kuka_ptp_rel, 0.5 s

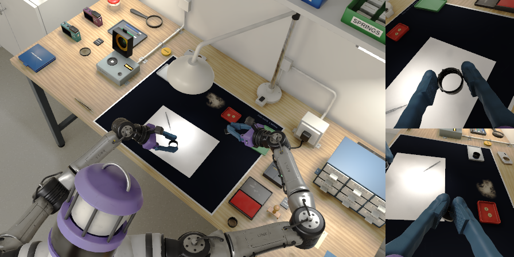R joints 70 83 -81 86 -30 42 -69, 556 -466 933, 65 61 -45, 65 -76 -9, 3. L joints 57 -13 -51 56 -107 60 -45, 533 -240 881, 0 -83 -56, -100 0 0, 34. Torso joints 167. Camera -236 -170 2169, 54 -10 -84, -10 -99 6

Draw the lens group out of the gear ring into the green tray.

R: PTP_REL {A1 2.83, A2 0.91, A3 -2.01, A4 -2.04, A5 -23.41, A6 -8.47, A7 26.85}
R: GRIP(0.0)
L: GRIP(24.0)
